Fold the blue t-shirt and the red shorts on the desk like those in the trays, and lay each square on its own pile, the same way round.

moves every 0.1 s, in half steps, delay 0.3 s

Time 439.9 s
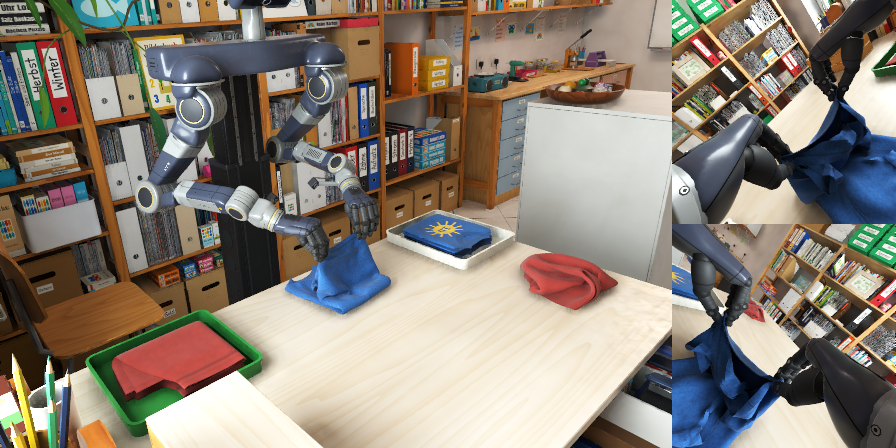C523 R485644543543590491588456479000t517538625i522550626m506548625r487548621l472549609e369615590 L510644573513590459473543586000t514467624i520452625m504453625r487453622l472451609e447609679

R507490496499500503500 L505490497503500501500
R510484493500500504500 L511484492504500503500
R514478488501500506500 L514478488505500502500
R519474485502500508500 L519474485505500502500
R523474483500500509500 L522472481506500503500
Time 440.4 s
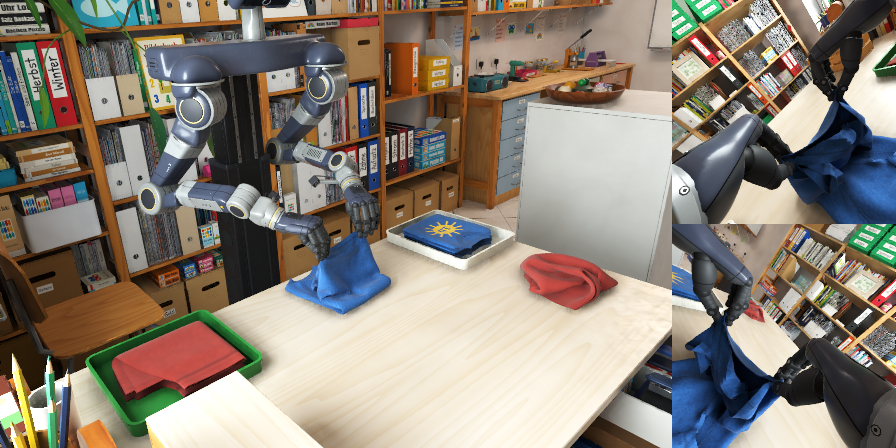C523 R486642542542590491588457479000t517538625i522550626m506548625r487548621l472549609e370616589 L511642572512591460473542587000t514467624i520452625m504453625r487453622l472451609e447610677

R528474480500500509500 L524474478508500502500
R529476478501500511500 L526476477508500502500
R529480478501500511500 L528480476508500502500
R531486477501500511500 L528486476508500502500
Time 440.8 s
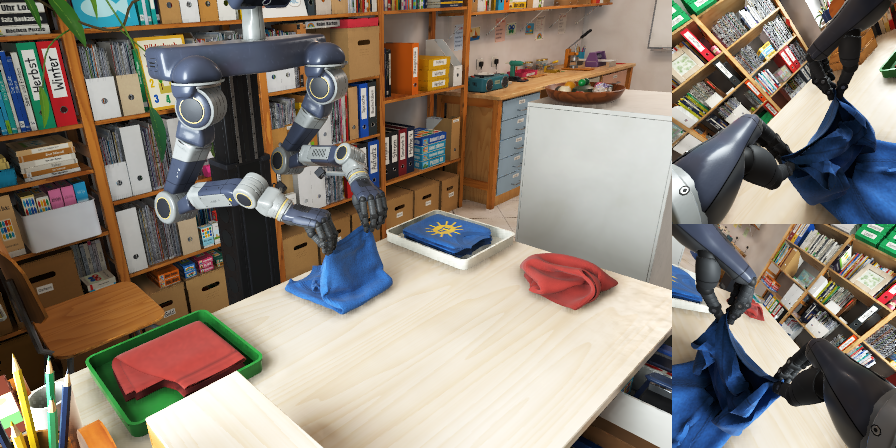C523 R491636538537593492590463479000t517538625i522550626m506548625r487548621l472549609e381622587 L516636567511593465472537589000t514467624i520452625m504453625r487453622l472451609e452616669

R530494475501500511500 L526492477508500502500
R528500476501500511500 L526498477508500502500
R528508476500500509500 L527508474508500502500
R528516476502500508500 L525516475508500502500
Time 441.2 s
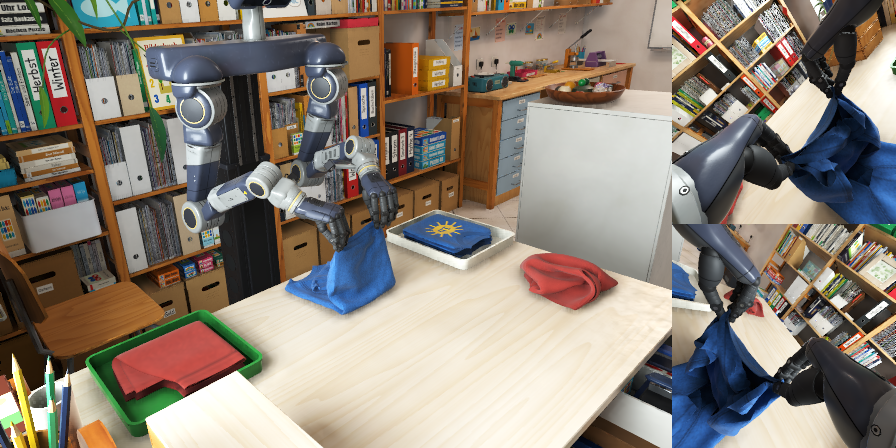C523 R498632532529595494593470479000t517538625i522550626m506548625r487548621l472549609e400627584 L523632561509595472472530591000t514467624i520452625m504453625r487453622l472451609e468625661

R526524477502498508500 L525524475508502502500
R525532475500498509500 L525532475508502502500
R525538475500500509500 L525538475508502502500
R526538477502500508500 L523538476506502503500
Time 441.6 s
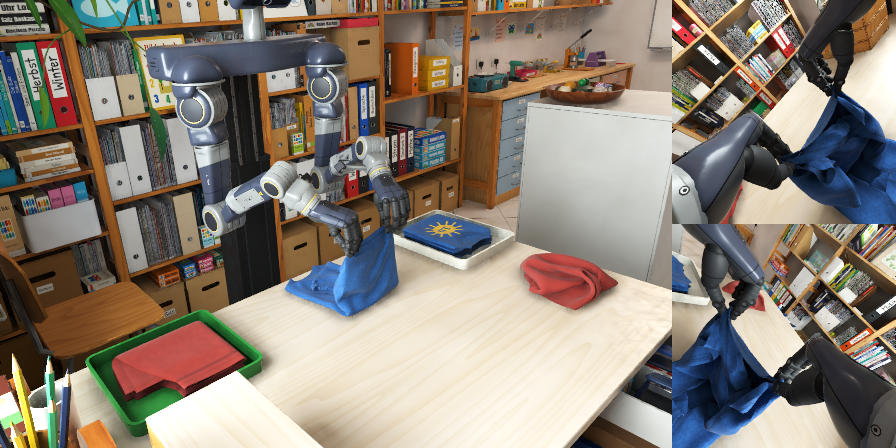C523 R505634526522597496595477479000t517538625i522550626m506548625r487548621l472549609e415628581 L530634556507597478471523593000t514467624i520452625m504453625r487453622l472451609e484628655

R526538477501500506500 L523538476505502502500
R526538477499500507500 L524538478507502501500e577488470
R524536478501500506500 L524536478507502501500
R524532478501498506500 L524534478505500502500
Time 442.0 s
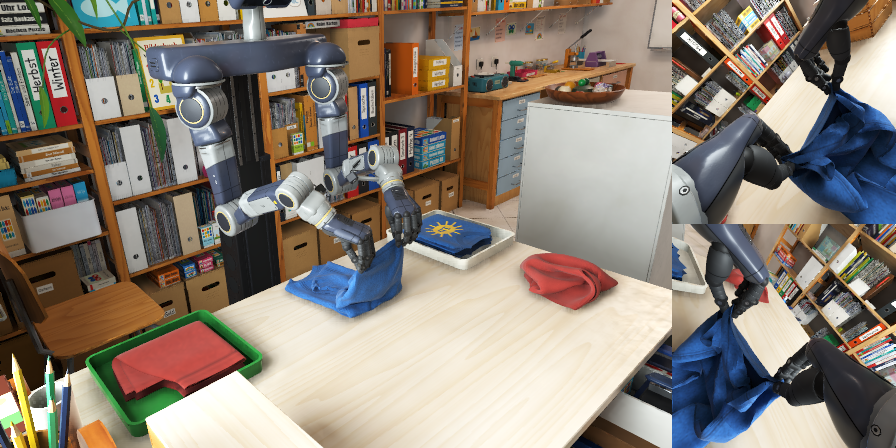C523 R511642520516599497597484480000t517538625i522550626m506548625r487548621l472549609e424627578 L536642550504599484472517594000t514467624i520452625m504453625r487453622l472451609e495628651

R523532479501498506500 L523534479505500502500
R523534479500500504500 L521534480505502502500
R523536479500500504500 L521536480505502502500
R523534479500500504500 L521536480505502502500
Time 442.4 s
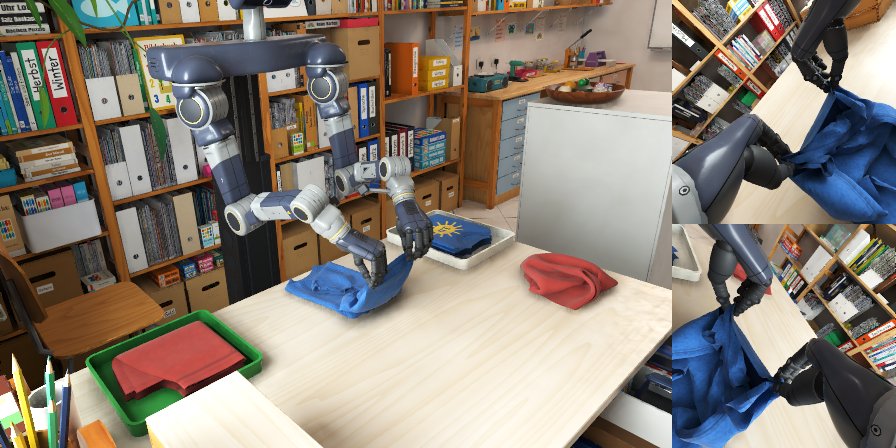C523 R517649515511599498598489481000t517538625i522550626m506548625r487548621l472549609e431625575 L542649544503599489472511595000t514467624i520452625m504453625r487453622l472451609e504626647

R524534481500500504500 L521534480
R523534479500500504500 L523534479504500500500
R521534480500500504500 L521534480504502500500
R523532479500500504500 L523532479503502501500t502485496i500511496m500505498
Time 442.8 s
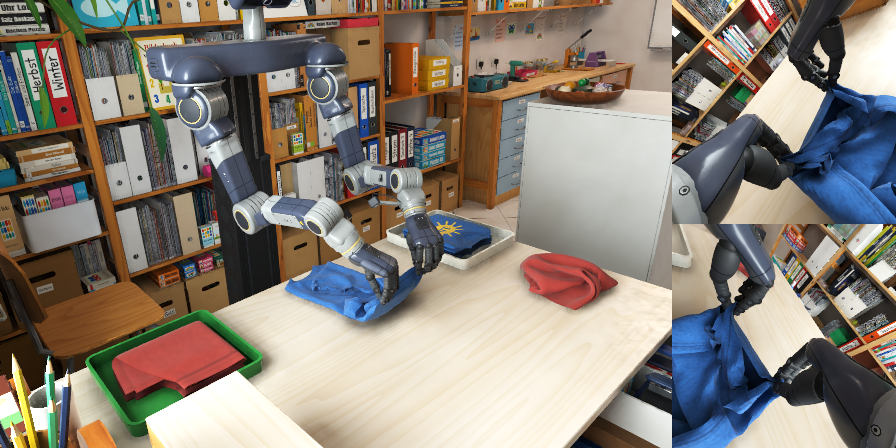C523 R522657510507600499598493481000t517538625i522550626m506548625r487548621l472549609e438623572 L547657539502600494473506596000t514467624i520452625m504453625r487453622l472451609e511624643

R523530479500500504500e559458457 L523532479503500501500t502487496i500510496m500504498
R523530479 L523532479504500500500t502485495m500505497
R523528483501500502500 L520528482t501485496m501504498
R518524483499500503500 L517524484503500501500t502483495
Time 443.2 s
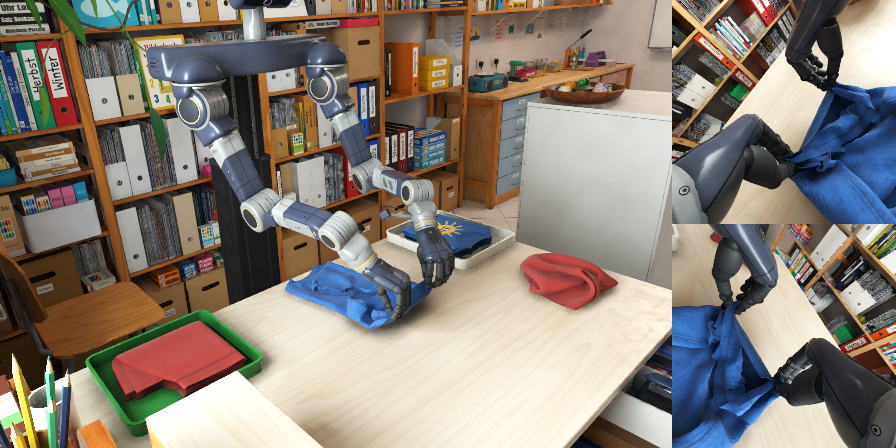C523 R528664505503600500598497482000t517538625i522550626m506548625r487548621l472549609e444619567 L553664534501600497474503596000t515467624i522452625m504454625r487453622l472451609e517621638

R513518486 L514520488t501485495
R510516490500502500500 L510516490
R506512494501502502500 L506512494
R504504495 L501510497
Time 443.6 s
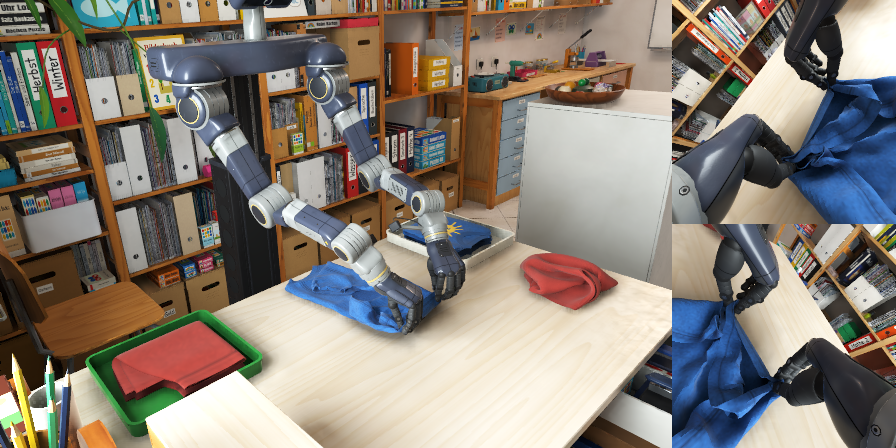C523 R533670500501600500598499482000t517538625i522550626m506548625r487548621l472549609e450614562 L558670529500600499473501596000t515467624i522453625m505454625r487453622l472451609e522617632

L498506501
R497488495 L496502505502502499500
hold
hold
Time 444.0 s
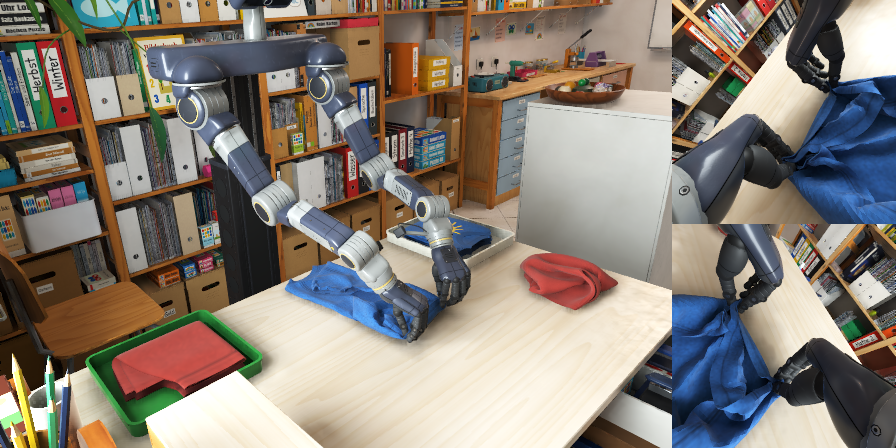C523 R535674499499600502598502482000t517538625i522550626m506548626r487548621l472549609e453611559 L561673527500600499473501596000t515467624i522453625m505454625r487453622l472451609e524615629

R497484495495502496500
R498484492t503534483i497480490 L496500505i498508497m500503498
R500484491t501524489i498489495m498497497r500505501l499505501 Lt501491497i499501499m499497499r500494501l499495501
R500484491t499502497i499508501m498511500r500511501l499512501 L497502504t500501500i500487502m499487501r499483502l499486501
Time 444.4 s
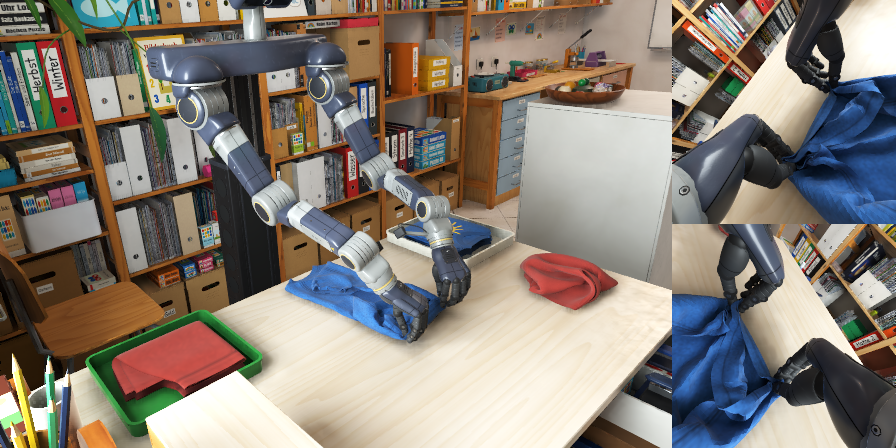C523 R535674499499600502598502482000t517538625i522550626m506548626r487548621l472549609e453611558 L561673527500600500474500596000t515467624i522453625m505454625r487453622l472451609e524615628

R500484491495502496500t499486500i499517500m498520501r499520501l500519500 L497504504501500502500t500510501i500480501m500479501r500481501l500479500
R499484489t499483500i499518499m500518500r500514500l501518499 L496504502t500512501i499482500m500482500r501483499l501485499
R499484489495504496500t499485501i500514499m500513500r501508499 Li500488499m500488499l501494499
R501482488t500494500i500506500r501506499 L496502505t500503500l501495499
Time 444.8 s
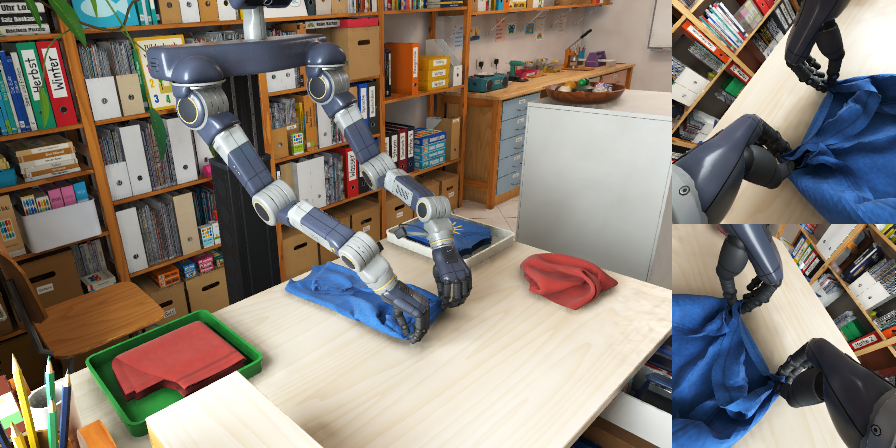C523 R536674498499600501598501482000t516539624i522553626m505550625r487553622l471555610e454611558 L561673527500600500474500596002t515465623i521448626m504449625r487446623l471445610e524615628

R499482489495502496500t500499500i500501500m500502500 L497502504i500498500m500498500
R499482489 L497504504
R499482489495502496500
hold
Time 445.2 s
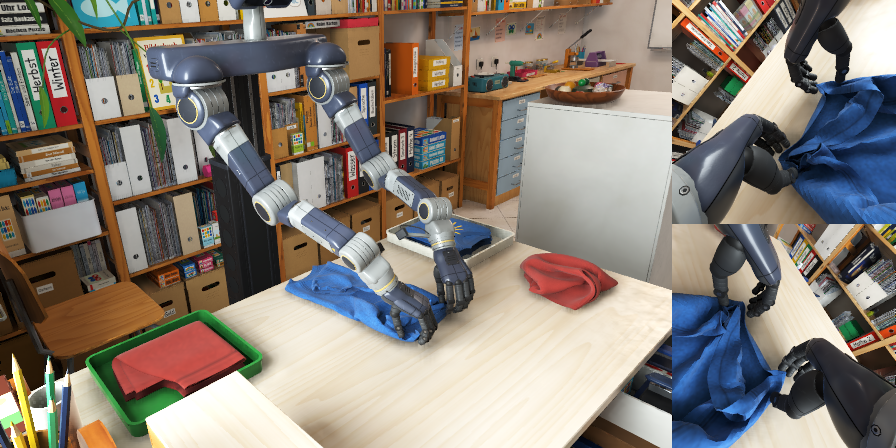C523 R536674497500600501598500481032t515523624i521571625m504570625r487568621l472572609e454610558 L561673526499600500473500596032t515477624i521430625m504430625r488429622l472430609e525614627

L494498506
hold
hold
hold
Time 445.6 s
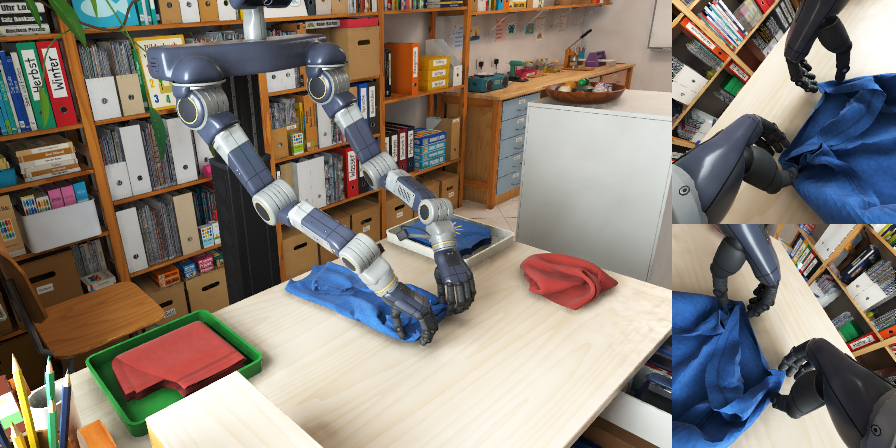C523 R536674497500600500598500482032t515523624i521571625m504570625r487571621l472573609e454610557 L562674526499600500473500596032t515477624i521429626m504430625r488429622l473427609e525614627

hold
R498478492
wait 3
R500476484494504494500 L500498500
R506472477493504495500 L507498492500502500500
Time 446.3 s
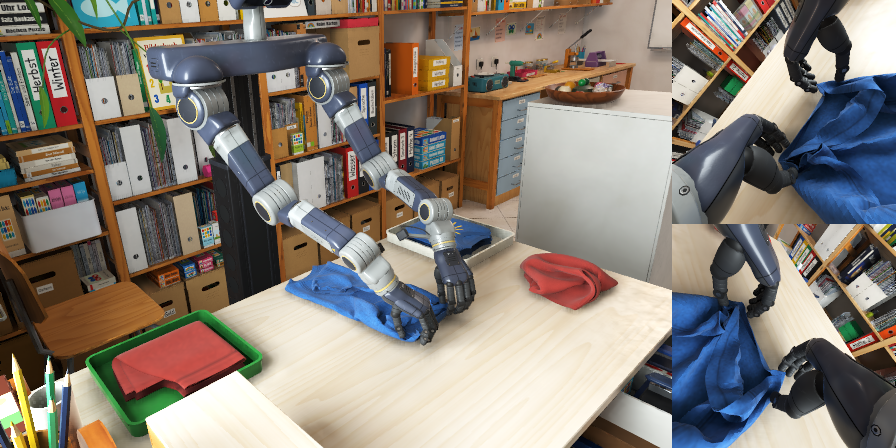C523 R537674497500600500598500482032t515523624i521571625m504570625r487571621l472573609e454610557 L562674526499600500473500596032t515477624i521429626m504430625r488429622l473427609e525614627

R511466469 L513494486500504500500
R513462468 L517490489500506500500
R506456474494502494500 L512480496499510498500
R495450482494498494500 L506472506499512498500
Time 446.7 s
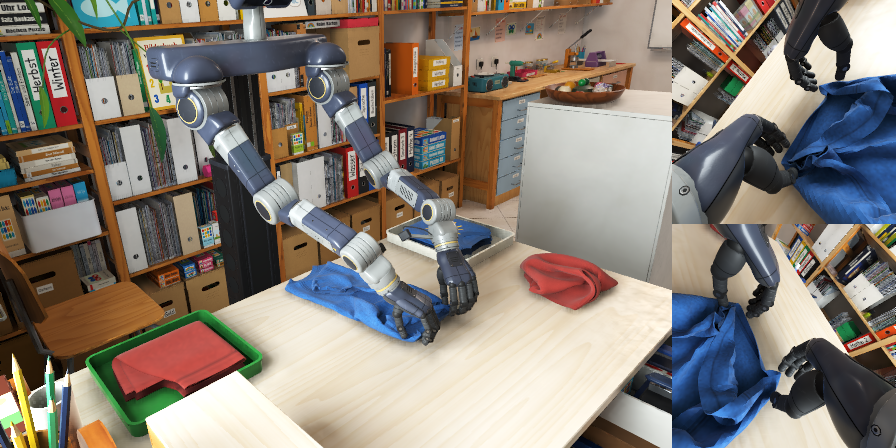C523 R538673495501600499598499481032t515523624i521571625m504570625r487571621l472573609e455609556 L563674524499600500474500597032t515477624i521429626m504430625r488429622l473427609e526613625

R484440483493494495500 L502460512499516498500
R480432479493490495500 L500450513497518499500
R478432476494486494500 L502446512497520499500
R476436477494484494500 L502450512497522499500
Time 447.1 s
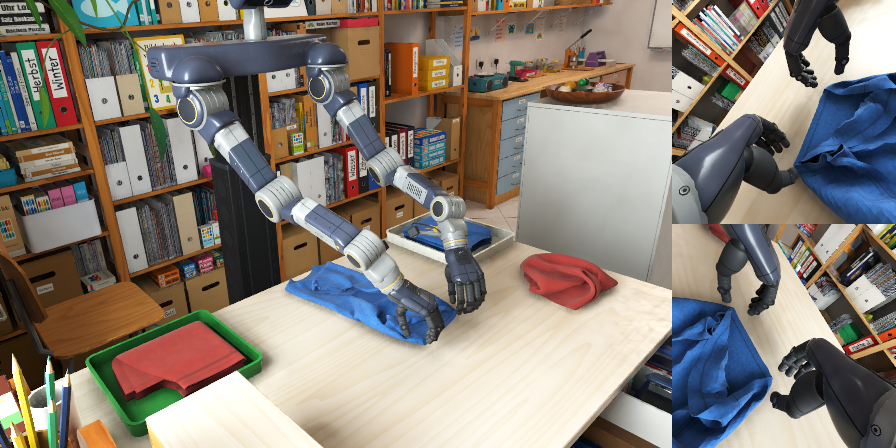C523 R539670493500600500599500485032t515523624i521571625m504570625r487571621l472573609e457606553 L567671523499600501480499598032t515477624i521429626m504430625r488429622l473427609e529609622

R475446479495486496500 L500458513497522499500
R474456485495486496500 L497466515497520499500
R468462492494486497500 L495472521499520498500
R465468498496488497500 L490474524499520498500
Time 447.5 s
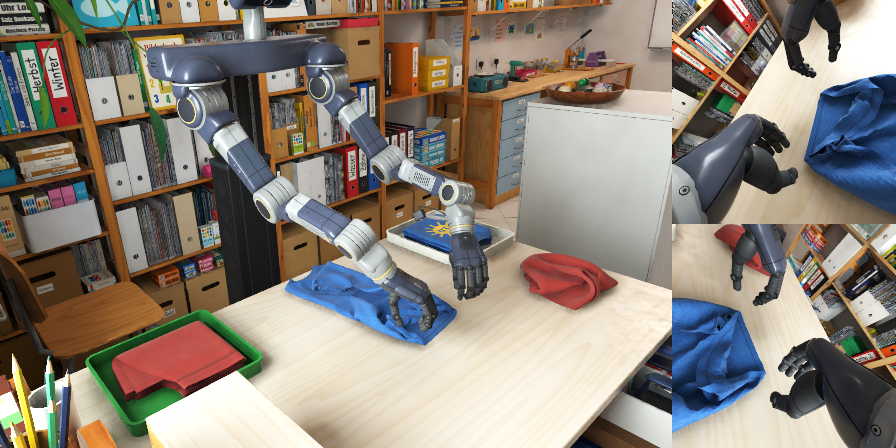C523 R534661491501600500600499497032t515523624i521570625m504570625r487571621l472573609e456607552 L569662526499600501495499600032t515477624i521429626m504430625r488429622l473427609e531608624

R462474505496486497500 L485476526497520499500
R460478510496486497500 L484480529497518499500
R459482513499486498500 L482484530499518498500
R461486512499486498500 L482488530499516498500
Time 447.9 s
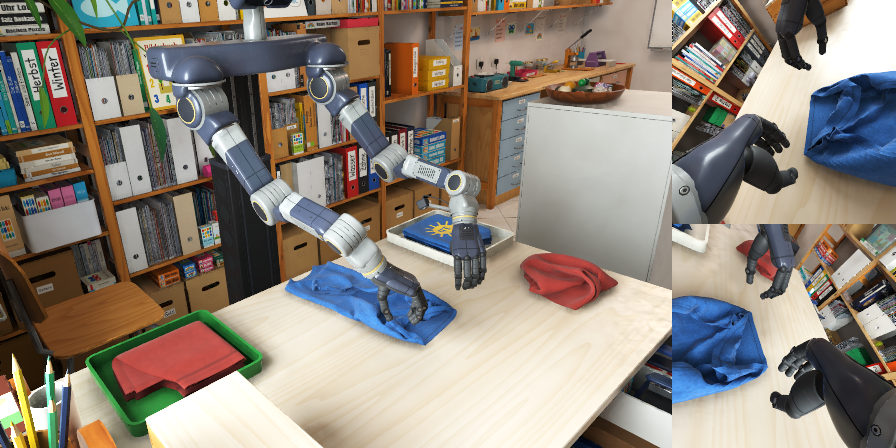C523 R528657492501600500600499509032t515523624i521570625m504570625r487571621l472573609e454608551 L569658531499600501509499600032t515477624i521429626m504430625r488429622l473427609e533608626

R467490511499490498500 L485494526500512500500e517480486
R475496509500494500500 L488498520500508500500
R486498508500496500500 L493500513500504500500
R494502506
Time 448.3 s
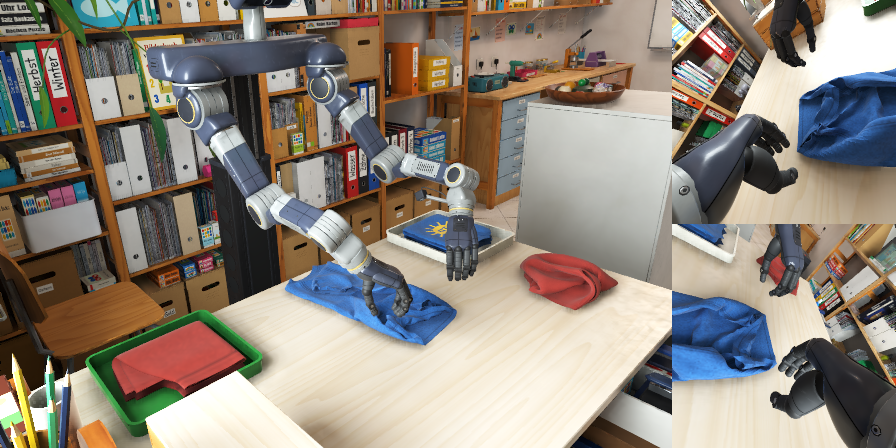C523 R520654494502600499598499520032t515523624i521570625m504570625r487571621l472573609e450611553 L566655536500600500521500598032t515477624i521429626m504430625r488429622l473427609e532610630

hold
hold
hold
hold
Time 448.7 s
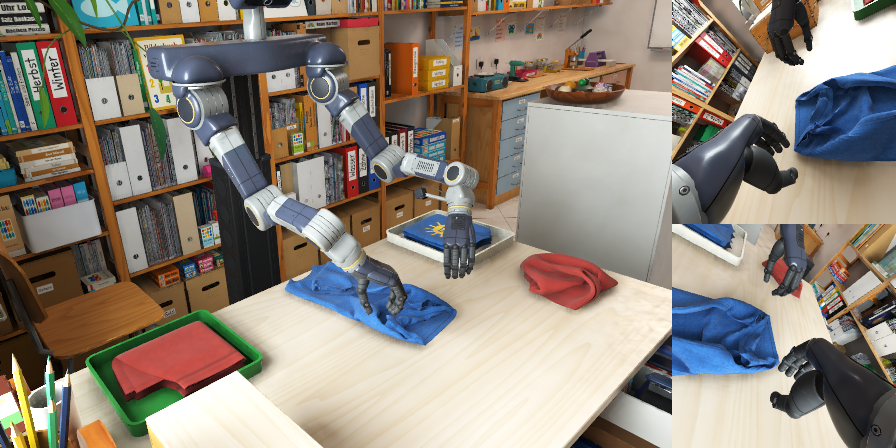C523 R518654495502600499597499523032t515523624i521570625m504570625r487571621l472573609e449612554 L566655538500600500523500597032t515477624i521429626m504430625r488429622l473427609e533610632

hold
L493500504
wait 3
R497500506t500503500i500499500r500499500l500499500 L489502501500504500500t500499500i500502500m500501500r500501500l500501500
R495502507500502500500t501508499i500497500m500498500 L480502497500508500500
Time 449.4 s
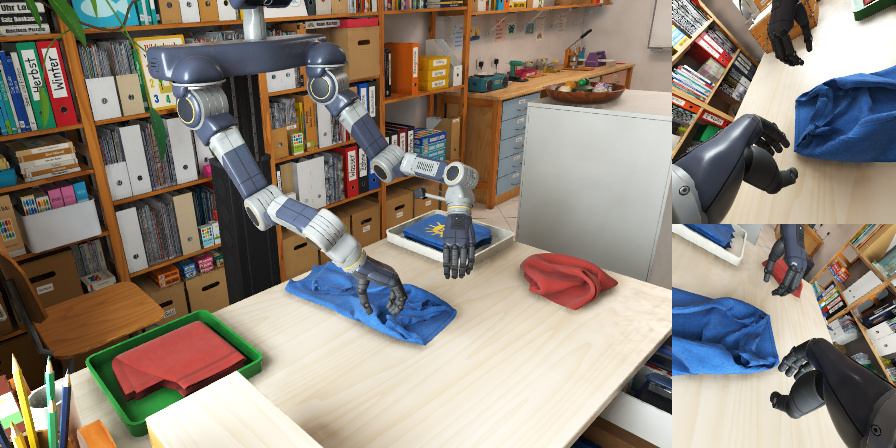C523 R518654495502600499597499523032t515523624i521570625m504570625r487571621l472573609e449612553 L565655538500600500523500597032t515477624i521429626m504430625r488429622l473427609e533610632

R494504510501504502500t500502500i500499500m500499500 L472504490500512500500i500501500
R495504512501506502500t500498500 L466508487500516500500
R496504514503508501500 L462512484502518499500
R494504514502510499500 L463514486502516499500
R494506514500512500500 L467514488500514500500
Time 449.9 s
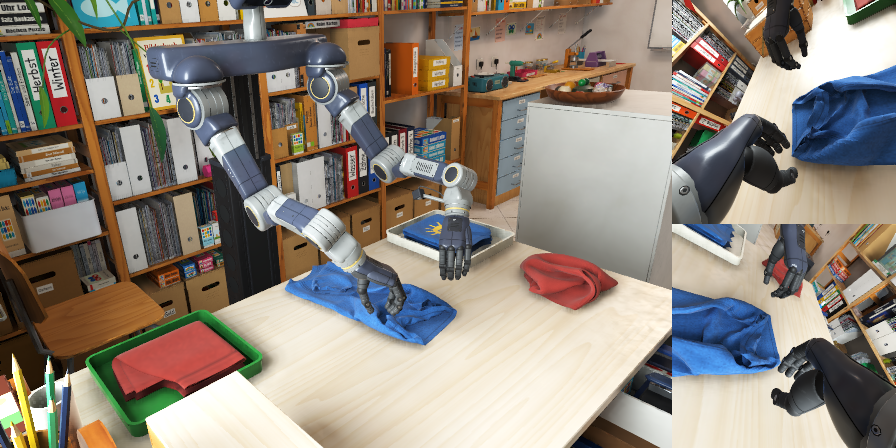C523 R518654496501600499598499522025t516528624i521569625m504569625r487570621l472572609e449613554 L562656536500600500528500596030t515476624i521431625m504431625r488430622l472428609e533610631

R493506517500514500500 L468516492500514500500
R493506517500516500500e516490500 L471518493500514500500
R495508516500518500500e516490500 L472520495500512500500
R496508518500518500500 L474518494497512499500
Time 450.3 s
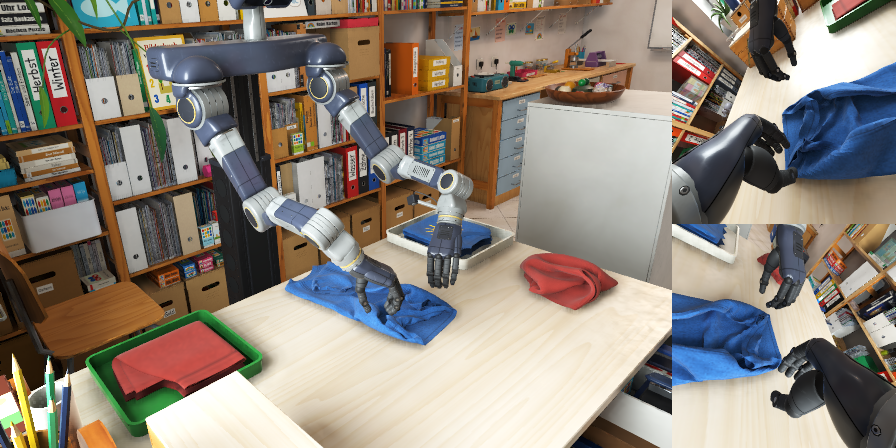C523 R517655498501600500599500516029t515525624i521569625m504569625r487570621l472572609e447615557 L556658532500600501538499592030t515476624i521431625m504431625r488430622l472428609e532609627

R493508517500520500500 L475518495497512499500
R491508516500526500500 L478520496497510499500
R493506517500528500500 L480522497499508498500
R497508515500526500500 L487522500499506498500
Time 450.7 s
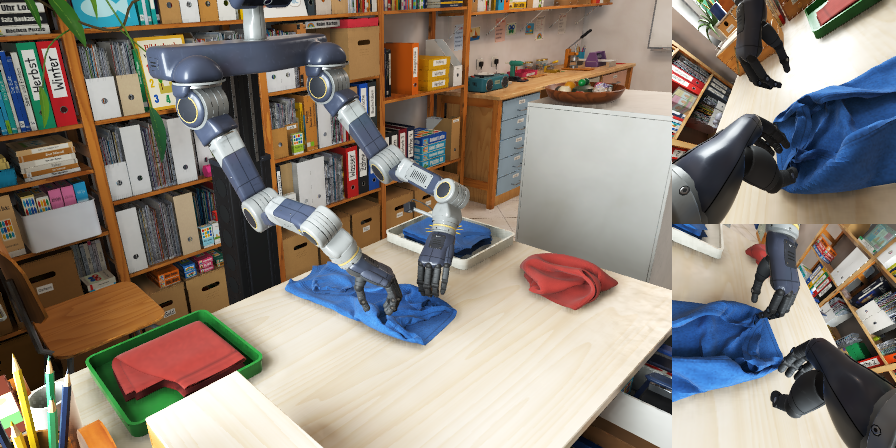C523 R517657501500600499600500502029t515525624i521569625m504569625r487570621l472572609e445618563 L550663529500600500548500588030t515476624i521431625m504431625r488430622l472428609e531608623

R499510512500522500500 L492518502
R500508509500516500500 L494512501
R499504507500510500500 L494506501496502497500
R497504504
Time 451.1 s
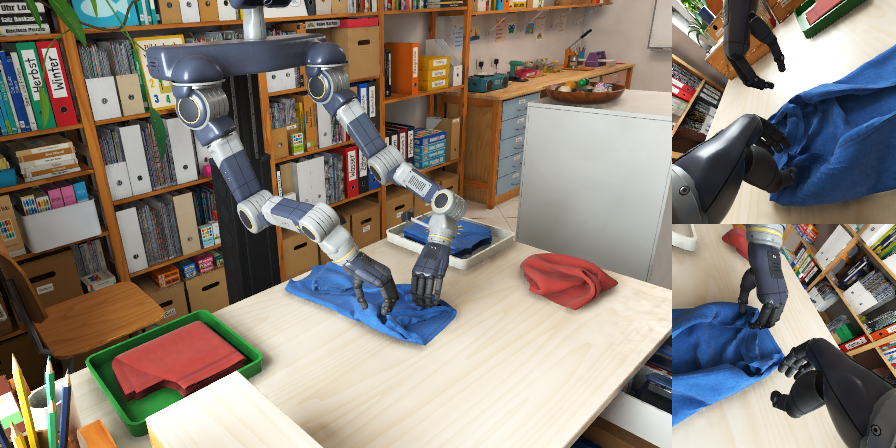C523 R516658504500600500599500483029t515525624i521569625m504569625r487570621l472572609e441621569 L547670528500600501553499585030t515476624i521431625m504431625r488430622l472428609e529608621

R497502504500502500500
L493486499
hold
hold
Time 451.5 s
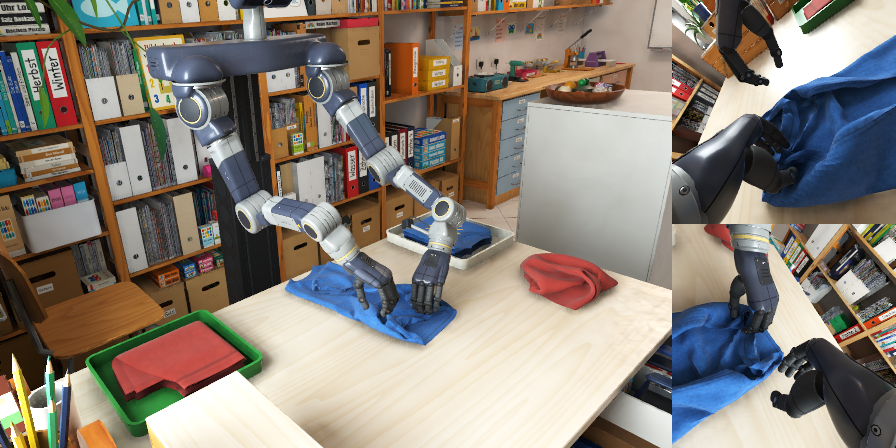C523 R516659505500600499597500475029t515525624i521569625m504569625r487570621l472572609e439622571 L547674528500600501553499585030t515476624i521431625m504431625r488430622l472428609e529608620

hold
hold
R496502502 L495482498
R495502503
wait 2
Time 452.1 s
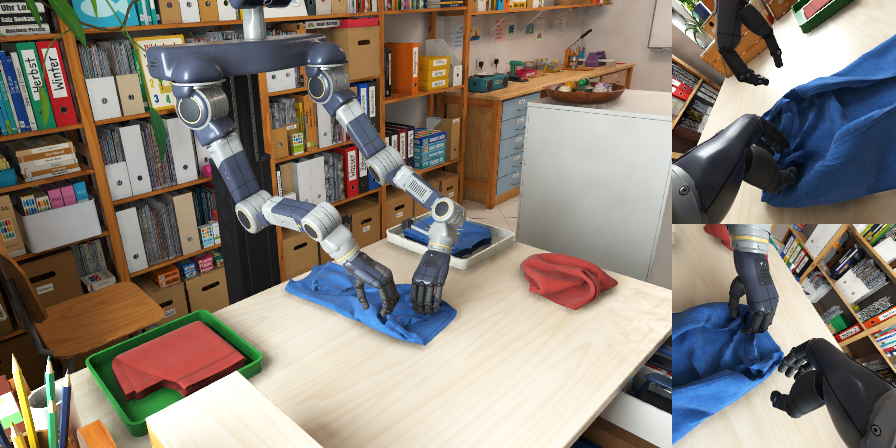C523 R516659505500600500597500475029t515525624i521569625m504569625r487570621l472572609e440622571 L547674528500600501553499585030t515476624i521431625m504431625r488430622l472428609e529608620

hold
L493482499t500495500i500505500m500505500r500505500l500505500
hold
L493484499t500495500i500506500m500505500r500506500l500505500
Lt500495500i500506500m500505500r500506500l500505500
Lt500496500i500506500m500505500r499506500l500505500
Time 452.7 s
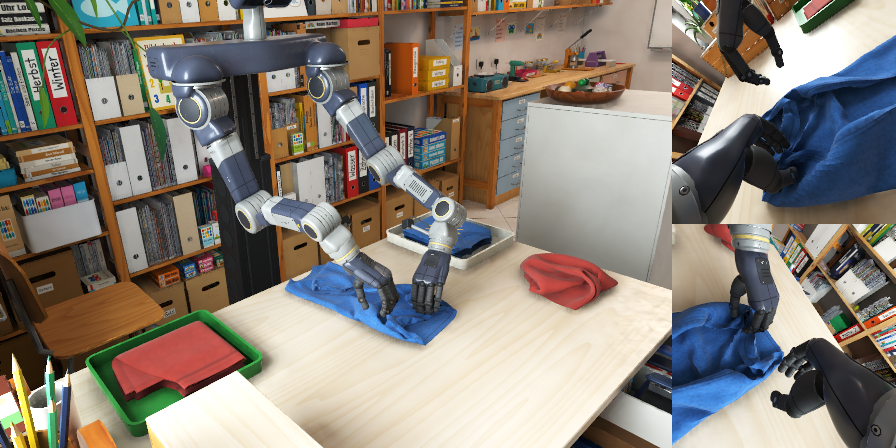C523 R516659505500600500597500475029t515525624i521569625m504569625r487570621l472572609e439622571 L548674528500600501553499585028t515475624i521432626m504432625r488431622l472429609e529608619

Lt500496500i500506500m500505500r500506500l500505500
Lt500495500i500506500m500505500r500506500l500505500
Lt500495500i500506500m500505500r500506500l500505500
Lt500495500i500507500m500505500r500506500l500505500
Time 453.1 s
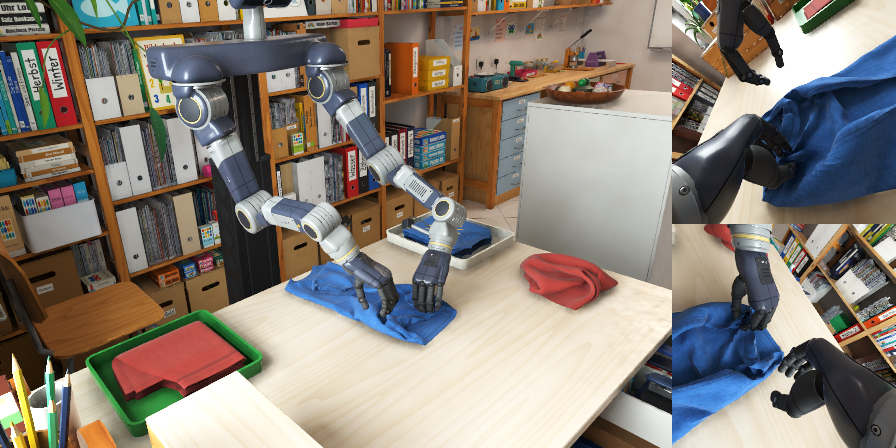C523 R516659505500600500597500475029t515525624i521569625m504569625r487570621l472572609e439622571 L548674528500600501553499585014t515468625i521440626m504439625r488439622l472436609e529608619

Lt500495500i500507499m500505500r500506500l500505500
Lt500494500i500507498m500505500r500506499l501505500
Lt500493499m500505499l501505500
Lt500495499i500503499m500506500l500505500
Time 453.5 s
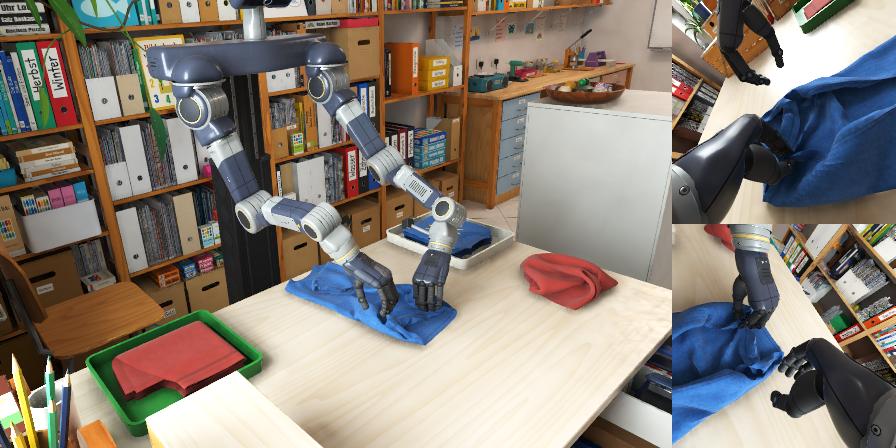C523 R516659505500600500597500475029t515525624i521569625m504569625r487570621l472572609e439622571 L548674528500600501553499585002t515463625i521447626m504445625r488447622l472442609e529608619

Lt501484495i499509497m500504498r500501500l500504500
Lt503472489i498516494m501506496
Lt505462481i497522490m501509494
hold
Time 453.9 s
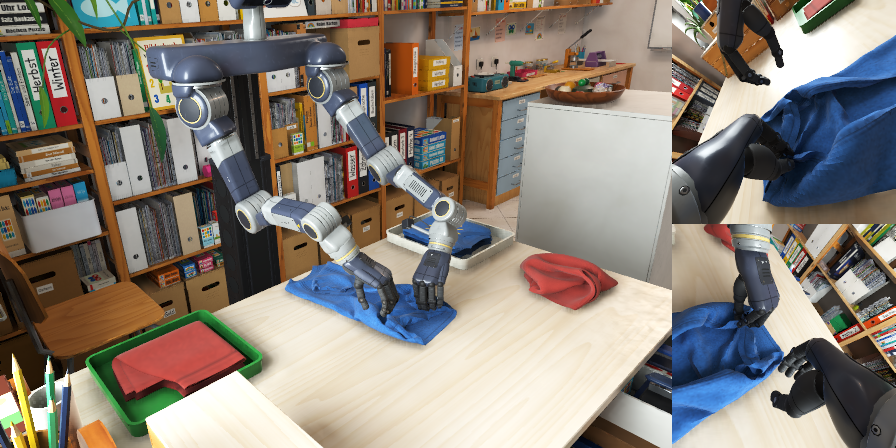C523 R516659505500600500597500475029t515525624i521569625m504569625r487570621l472572609e439622571 L548674528500600501553499585000t515463626i522448626m504449626r487452621l472449609e529608619

hold
hold
hold
hold
hold
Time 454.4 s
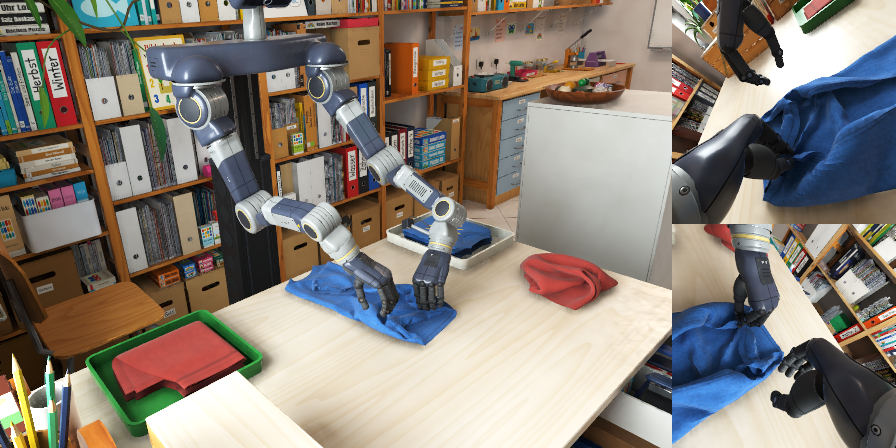C523 R516659505500600500597500475029t515525624i521569625m504569625r487570621l472572609e439622571 L548674528500600501553499585000t515461625i522448626m503450625r487453621l472451609e529608619

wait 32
R498502505500502500500 L495478498
R501504506500504500500 L497470499
R503504510500506500500 L500464500
R507506512500508500500 L503460501
R507506512500508500500 L507460501
R507506512500506500500 L507462501
R507506512500506500500 L509466500
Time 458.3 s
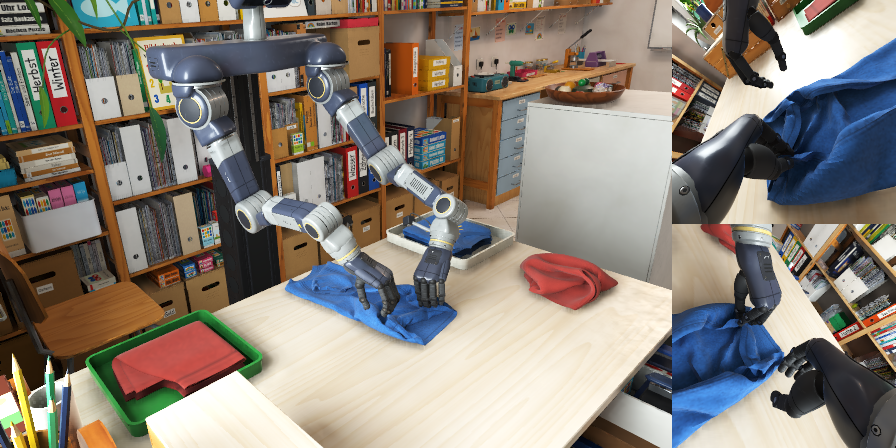C523 R517659505500600500596500473029t515525624i521569625m504569625r487570621l472572609e439622571 L548672528500600501553499585000t515461625i522448626m503450625r487453621l472451609e529607620

R507508512500506500500 L512468501
R508510514500504500500 L513468502495502498500
R508510514500504500500 L515470503
R507508512500504500500 L518470504
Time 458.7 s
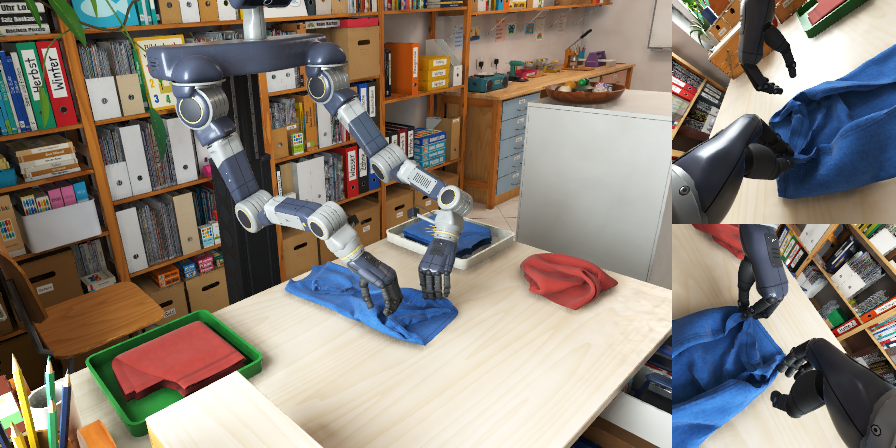C523 R519661508500600500595500467029t515525624i521569625m504569625r487570621l472572609e439622573 L552666528500600501552499585000t515461625i522448626m503450625r487453621l472451609e531606620

R507510512500504500500 L520470503495502496500
R509510513 L522470502
R507510512499502498500 L520470503493504495500
R505508509 L514470501
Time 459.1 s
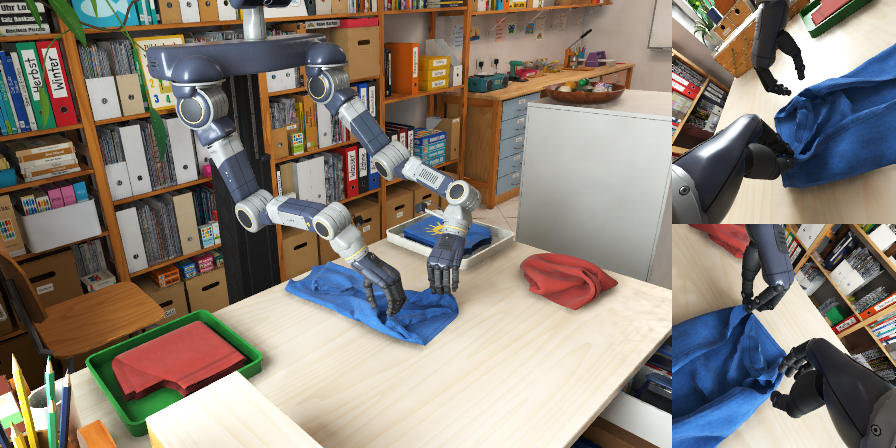C523 R521662510499600500594500465029t515525624i521569625m504569625r487570621l472572609e439622574 L557663529499600501552500585000t515461625i522448626m503450625r487453621l472451609e533604620

R502508508 L508472498
hold
hold
hold
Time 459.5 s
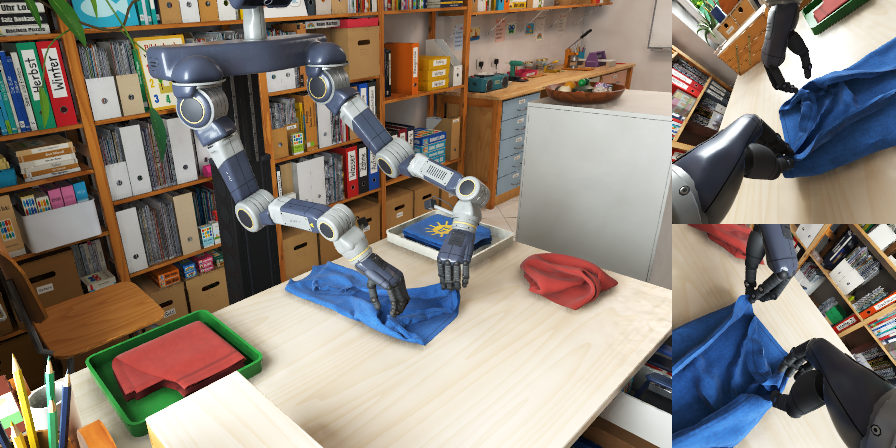C523 R524664512500600500593500463029t515525624i521569625m504569625r487570621l472572609e439622575 L563662531499600500552500586000t515461625i522448626m503450625r487453621l472451609e536602619

hold
hold
L491472491
hold
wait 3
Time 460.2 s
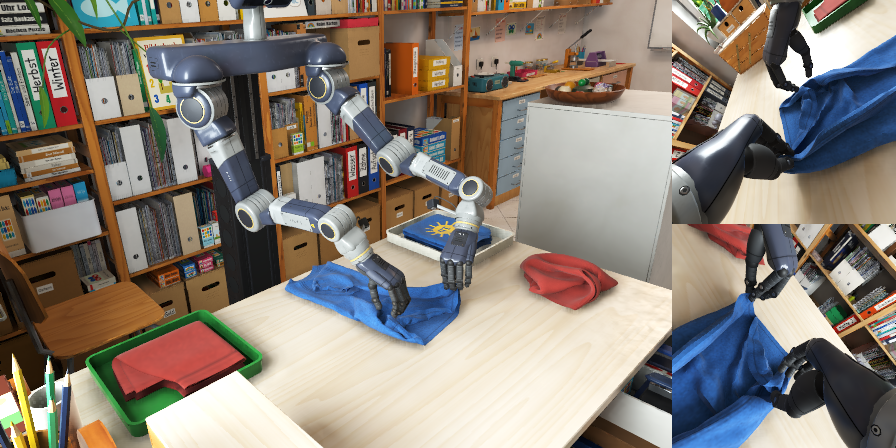C523 R524665512500600500593500463029t515525624i521569625m504569625r487570621l472572609e439622575 L564662532499600501552500586000t515461625i522448626m503450625r487453621l472451609e536601619

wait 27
R495510503
R495518503
R495522503
R495524503
R494526501
R494526501
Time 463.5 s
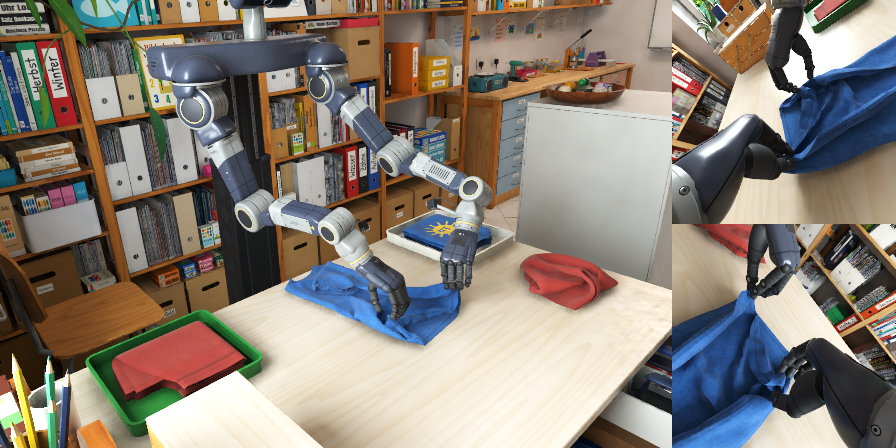C523 R524667512500600500593500463029t515525624i521569625m504569625r487570621l472572609e438622575 L564662532499600501552500586000t515461625i522448626m503450625r487453621l472451609e536601619

R495524503
R495518503
R495510503
hold
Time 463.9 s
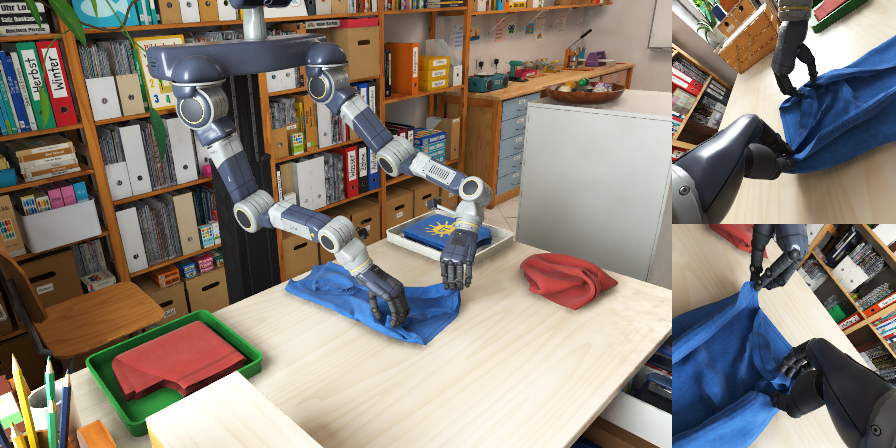C523 R524672512500600500593500463029t515525624i521569625m504569625r487570621l472572609e438623574 L564662532499600501552500586000t515461625i522448626m503450625r487453621l472451609e536601619

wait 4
Rl500499500
Rt500504500i500495500m500495500r500496500l500495500 L489470492
hold
Ri500495500m500495500r500496500l501495500
Rt500503500i500495500m500495500r500496500l501495500
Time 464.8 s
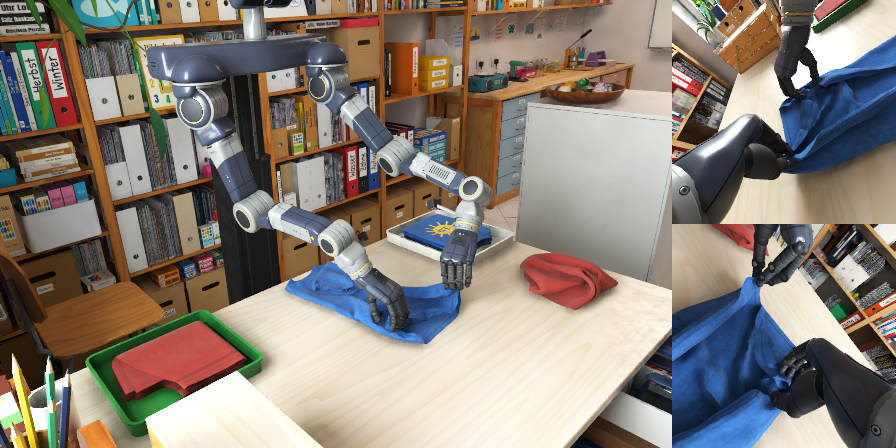C523 R523674512500600500593500463029t515525624i521569625m504569625r487570621l472571609e437623575 L564662532499600501552500586000t515461625i522448626m503450625r487453621l472451609e536601619

Rt500503500i500495500m500495500r500496500l500495500
Rt500503500i500495500m500495500r500496500l500495500
Rt500503500i500495500m500495500r500496500l500495500
Rt500504500i500495500m500495500r500496500l500495500
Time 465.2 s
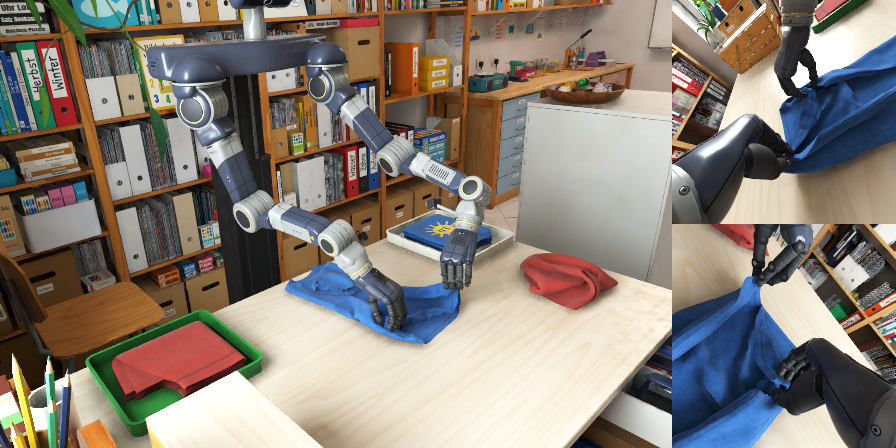C523 R523674512500600500593500463018t515529624i521562625m504562625r487564621l473564609e437623575 L564662532499600501552500586000t515461625i522448626m503450625r487453621l472451609e536601619

Ri500495500m500495500r500496500l500495500
Rt500504500i500494500m500495500r500496500l500495500
Rt500504501i500494500m500495500r500496500l500495500
Rt500504500i500494499m500495500r500495500l500495500
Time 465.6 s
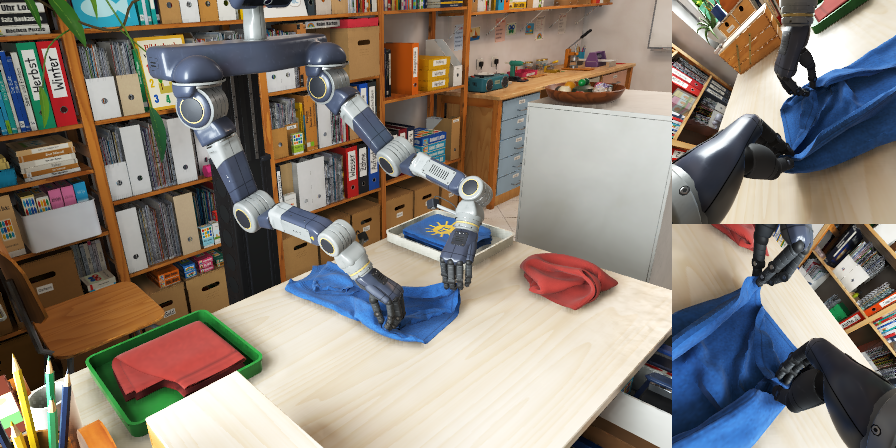C523 R523674512500600500593500463007t515533624i521556626m504556625r487559621l472558609e437623575 L564662532499600501552500586000t515461625i522448626m503450625r487453621l472451609e536601619

Rt500505500i500495499m500494500r500495500l500495500
Rt500507499r500495500
Rt500504499i500498499m500498499r500494500
Rt501517494i499490496m500494496
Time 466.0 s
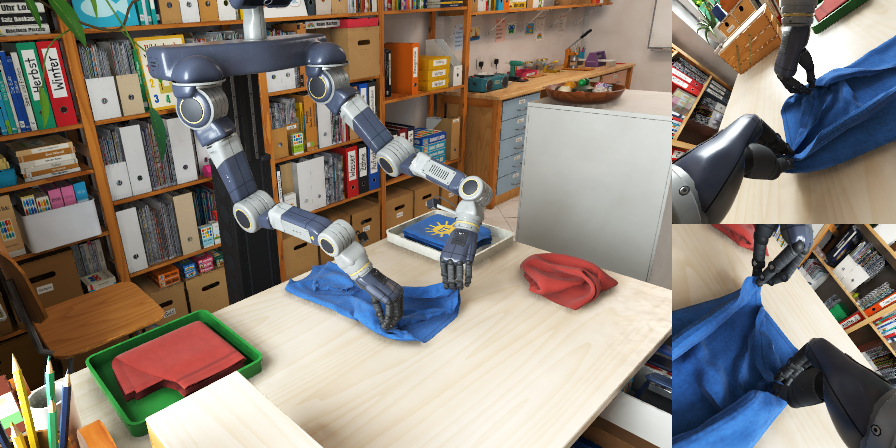C523 R523674512500600500593500463000t515536625i521550626m504551626r487554621l472551609e437623575 L564662532499600501552500586000t515461625i522448626m503450625r487453621l472451609e536601619

Rt502528488i498484493m501491495
Rt504535483i497480491m501489494
hold
hold
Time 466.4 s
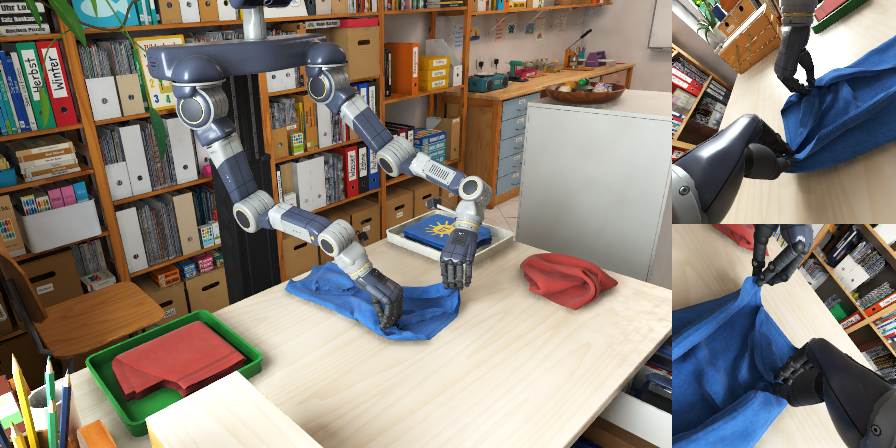C523 R523674512500600500593500463000t516537625i522550626m504549626r487548622l472549609e437623575 L564662532499600501552500586000t515461625i522448626m503450625r487453621l472451609e536601619

hold
Rt503533483i497480490
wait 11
R496496502
R497488499500498500500
R501480497500494500500
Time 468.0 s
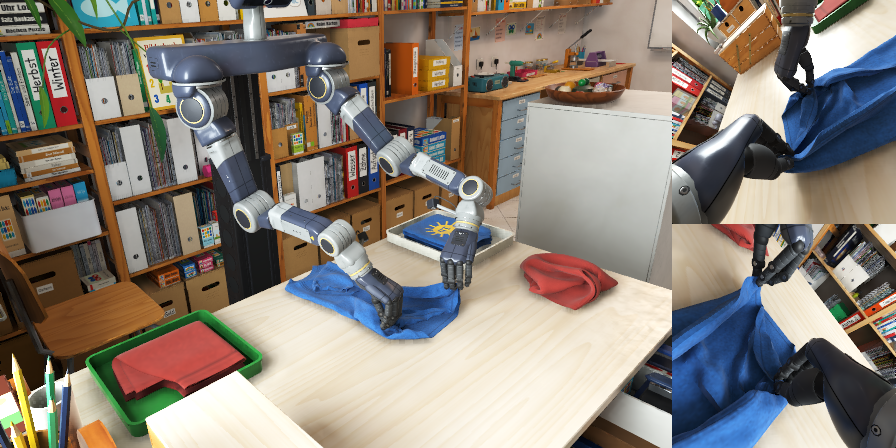C523 R523674512500600500593500463000t516539624i522550626m502546625r487547621l472549609e437623574 L564662532499600501552500586000t515461625i522448626m503450625r487453621l472451609e536601619

R502476495500492500500
R502476492500490500500
R503478489500488500500
R506482490501486502500
